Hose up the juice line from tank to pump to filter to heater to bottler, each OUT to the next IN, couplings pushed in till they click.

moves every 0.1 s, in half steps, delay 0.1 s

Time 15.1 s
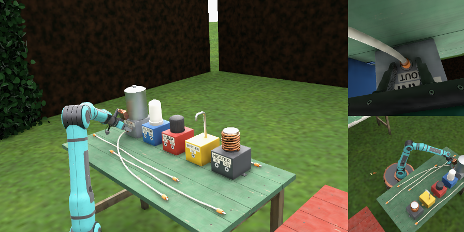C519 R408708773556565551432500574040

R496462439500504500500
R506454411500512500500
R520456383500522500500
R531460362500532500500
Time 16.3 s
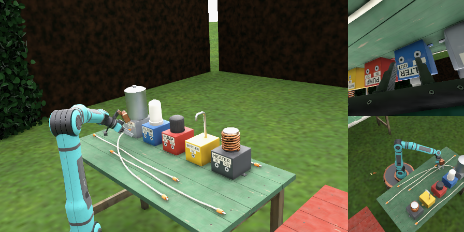C519 R421696722571566525467500594040

R560488338500544500500
R558490339500544500500
R557490339500544502500
R557492340498544502500
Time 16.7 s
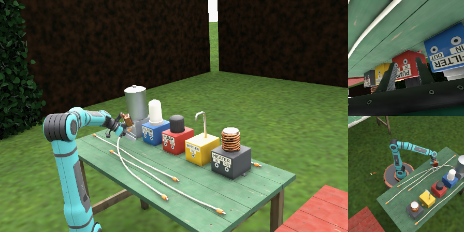C519 R429695699574566509488499599040

R556494339498544502500
R555494338498544500500
R555496339498544500500
R554496340500544500500
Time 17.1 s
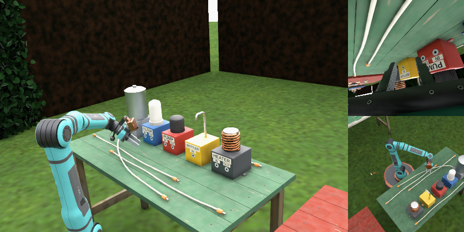C519 R438694675574567493510500599040

R554498340500544500500
R553498339500544500500
R551500339498544501500
R550502340498544501500
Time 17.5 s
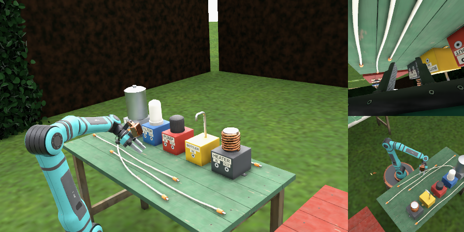C519 R446694652570567477532499595040

R549504341498544501500
R550506340500544500500
R549508340500544500500
R546508341500544500500
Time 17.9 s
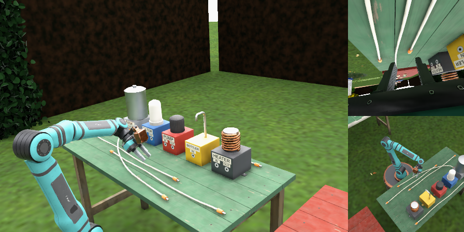C519 R454695628563568462552500585040

R546510340500544500500
R545512342500544500500
R542514353500540500500
R536512373499534499500
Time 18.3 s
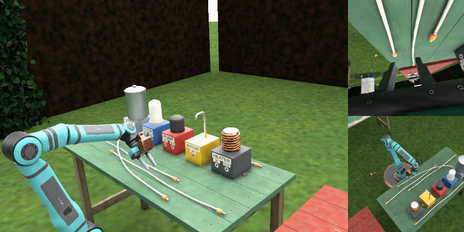C519 R461696605553568449570500572040

R525510406499524499500
R515506442
hold
hold
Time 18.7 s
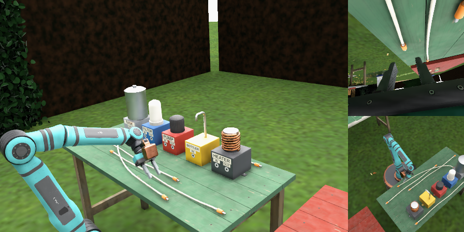C519 R466698588544568442580500561040

R501498496
hold
R500498497500500500496
R508510486
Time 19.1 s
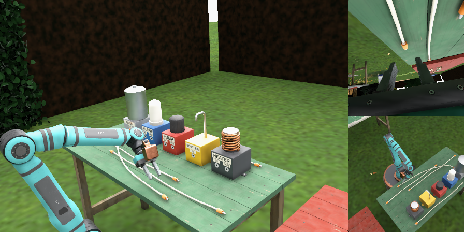C519 R466698587544568441580500560040

R521528466
R535552446
R543572432
R543580432
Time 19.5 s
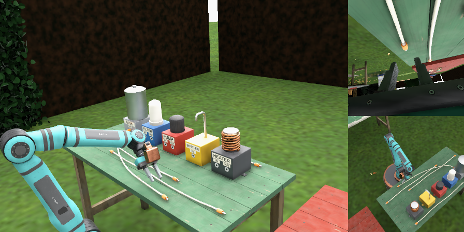C519 R468702584544568441580500560036

R538580443498500499500
R527568458
R516550472
R508532483
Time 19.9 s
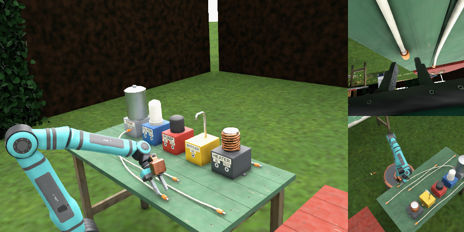C519 R475713575544568441580500560036

R503516492
hold
R500502497500500500464
hold
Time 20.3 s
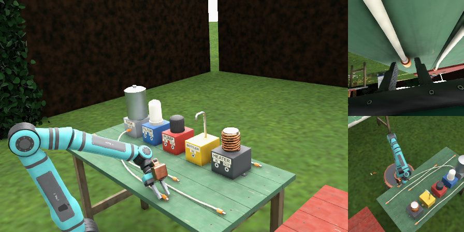C519 R476718573544567441580500560036

hold
R498498499
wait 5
R497500500
hold
hold
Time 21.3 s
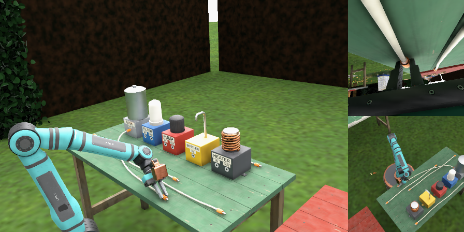C519 R476718573544567441580500560016

hold
hold
hold
hold
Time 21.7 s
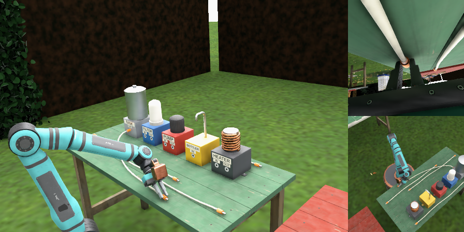C519 R476718573544567441580500560016

hold
hold
hold
R498484503
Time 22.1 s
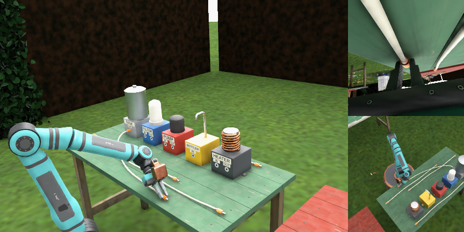C519 R476718573544567441580500560016

R496468509
R494444525500492500500
R490430543500482500500
R487424570500468500500
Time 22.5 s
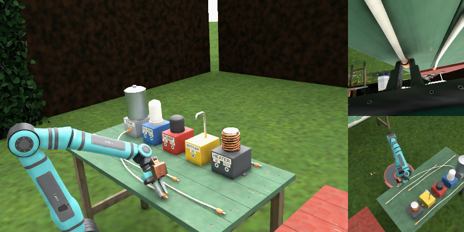C519 R475715574544567441580500560016

R482426590500458500500
R480436609501450498500
R478448618501448499500
R476460625501446499500
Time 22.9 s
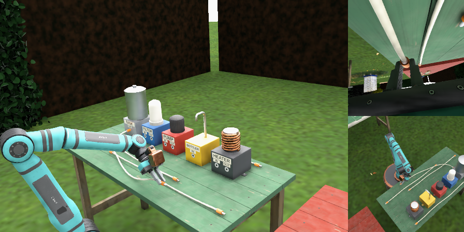C519 R473704586554567449568501574016

R475470630501446502500
R476478634501446502500
R477482633501446502500
R477488635502446499500
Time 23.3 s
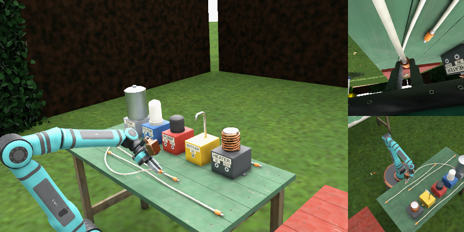C519 R470699605566567466545501589016

R476490634502446499500
R475494636502446499500
R476498635502446501500
R476502635502446502500
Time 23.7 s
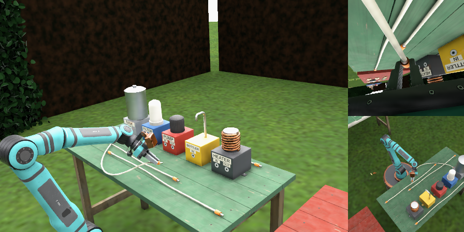C519 R467697625573567485519501598016

R475504634502446502500
R476506636502444500500
R475510636502444500500
R477512635502444500500
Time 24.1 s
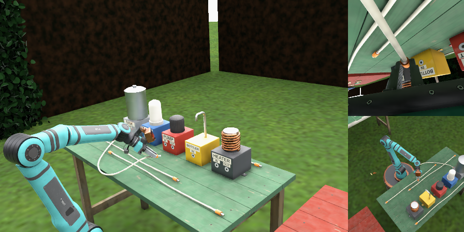C519 R463697645574567505492501600016

R478516634500446500500
R482518633500446500500
R487520634502446501500
R499524634502446501500
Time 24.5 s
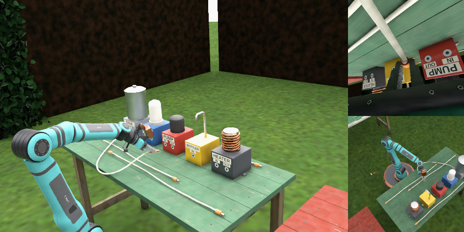C519 R460700665569567525465501594016

R507526629502446501500
R520528615502454501500
R528526598503462499500
R530524571503476500500
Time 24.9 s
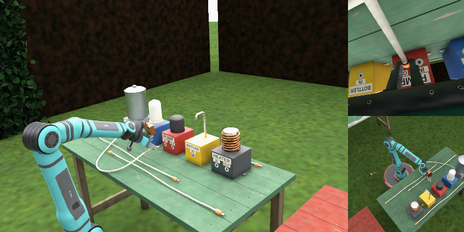C519 R460703685560568543441501581016

R528518551
R521510528
hold
hold
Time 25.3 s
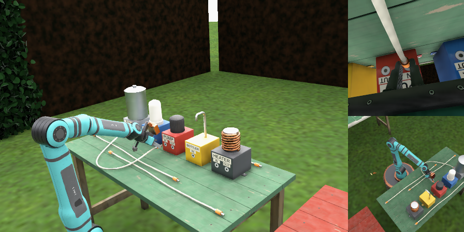C519 R465707695555567549433500574016

hold
hold
hold
R510500509
R524500519
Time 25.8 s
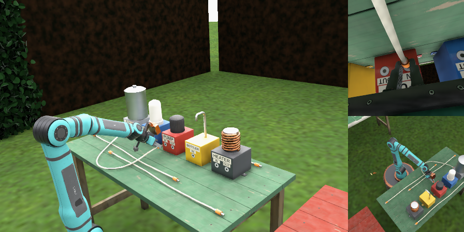C519 R465707695555567550433500574016

R531502525
R531500525
R525496523
R524496521
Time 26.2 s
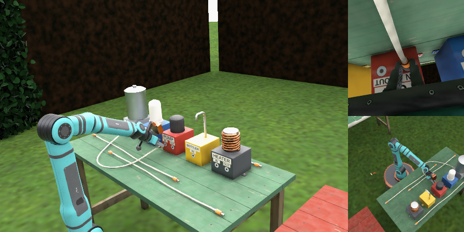C519 R470708699555567550433500574016

R524498521
R527498524
R525498523
R525498523
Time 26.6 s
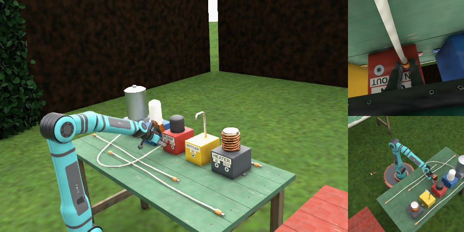C519 R472708701554569549433500574016

R524498521
R518498516
R510498509
R503498503
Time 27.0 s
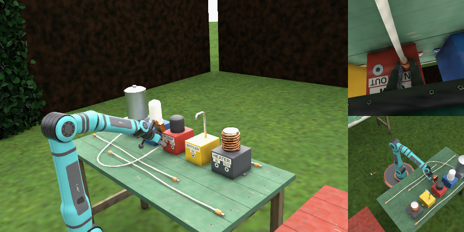C519 R472708701554569548433500574016

R499498499
R494498495
R494498495
hold
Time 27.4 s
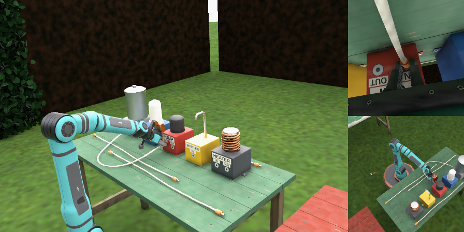C519 R472708701554568549433500574016

hold
hold
R499496499
hold
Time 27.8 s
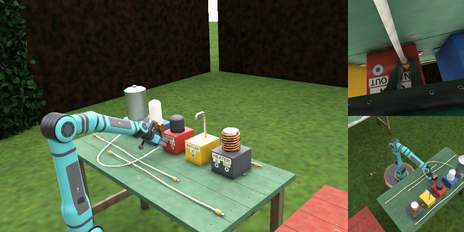C519 R472708701555567550433500574016

R497496497
hold
R499498499
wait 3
R499498499500500500524
hold
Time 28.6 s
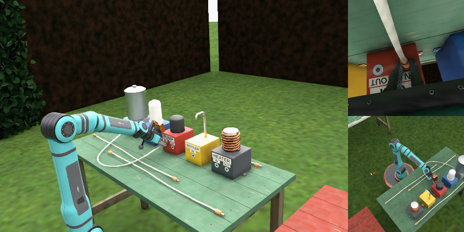C519 R472708701555567550433500574016

hold
hold
R497496497
R491488492
R484480488500498500500
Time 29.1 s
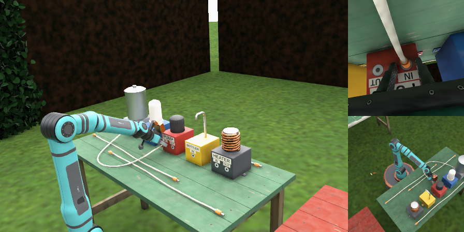C519 R472708701555567550433500574040

R474470484500490500500
R462464485500478500500
R451462488500468500500
R442462491500458500500
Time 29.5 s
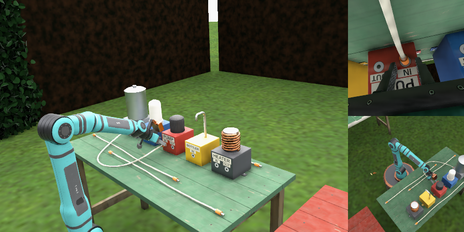C519 R469705700553567551430500572040

R435464492500452500500
R431466496500448500500
R424470499500446500500
R423474502500446500500
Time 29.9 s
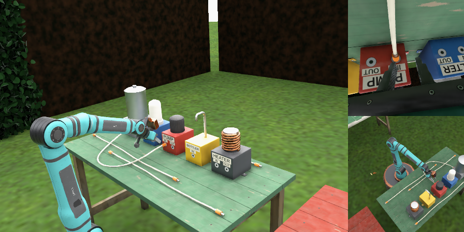C519 R461700698540568561416500555040

R420476504502446499500
R420478504503446501500
R418482504503446501500
R418484505501446502500
